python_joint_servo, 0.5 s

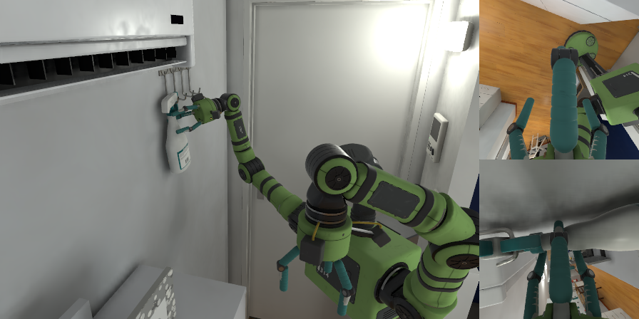R joints 147 77 -70 73 -87 87 -124, 406 -522 413, 98 13 -18, -10 -48 -87, 58. L joints 162 21 -138 61 -30 115 -155, 404 213 284, 0 0 -100, 0 -100 0, 102. Torso joints 811. Camera 747 557 707, -45 -82 -36, -88 48 1
right.servo_j([2.566, 1.343, -1.228, 1.278, -1.514, 1.515, -2.162])
right.gripper.move(0.058)
left.servo_j([2.833, 0.360, -2.412, 1.072, -0.523, 2.008, -2.709])
left.gripper.move(0.102)
torso.move(0.811)

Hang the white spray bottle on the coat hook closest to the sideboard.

right.servo_j([2.634, 1.358, -1.181, 1.283, -1.525, 1.618, -2.157])
left.servo_j([2.835, 0.361, -2.412, 1.073, -0.523, 2.008, -2.709])
